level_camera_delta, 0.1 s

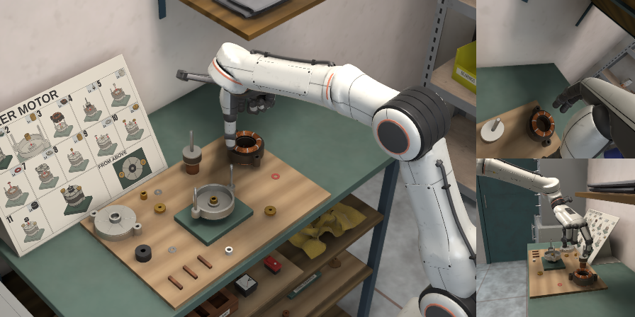R 21 1165 1414, -1 100 2, 27 -2 96, 109, tips 21 1 177, 33 131 178, 9 132 178, -14 57 94, -31 55 85. Camera 1325, 1 67 74, 100 -2 0

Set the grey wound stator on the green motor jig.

R506517518499518499500t500500500i500500500m500500500r500500500l501500501
